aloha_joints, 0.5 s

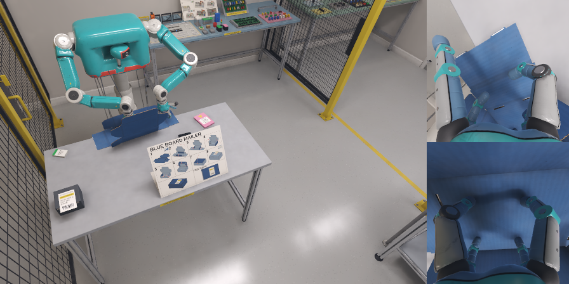R joints 44 14 -65 81 45 -86 23, 387 -44 865, 1 1 -100, 71 70 1, 99, tips 0 -56 123, 56 0 123, 0 57 123, -56 0 123. L joints 54 41 -82 99 -119 78 93, 382 195 891, -2 10 -100, 94 34 1, 47, tips 0 30 111, 92 0 113, 0 -30 111, -94 0 110. Torso joints 612. Base. Camera 1774 -200 2185, -59 33 -74, 44 90 5
[0.950, 0.712, -1.425, 1.729, -2.069, 1.356, 1.622, 0.37, 0.000, 0.030, 0.111, 0.092, 0.000, 0.113, 0.000, -0.030, 0.111, -0.094, 0.000, 0.110, 0.770, 0.244, -1.135, 1.408, 0.789, -1.495, 0.407, 0.79, 0.000, -0.056, 0.123, 0.056, 0.000, 0.123, 0.000, 0.057, 0.123, -0.056, 0.000, 0.123, 0.612, 0.000, 0.000, 0.000]

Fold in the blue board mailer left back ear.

[0.972, 0.544, -1.414, 1.546, -2.053, 1.362, 1.755, 0.37, 0.000, 0.030, 0.111, 0.095, 0.000, 0.109, 0.000, -0.031, 0.112, -0.097, 0.000, 0.107, 0.760, 0.235, -1.155, 1.383, 0.769, -1.479, 0.408, 0.79, 0.000, -0.056, 0.122, 0.061, 0.000, 0.124, 0.000, 0.057, 0.123, -0.056, 0.000, 0.123, 0.613, 0.000, 0.000, 0.000]
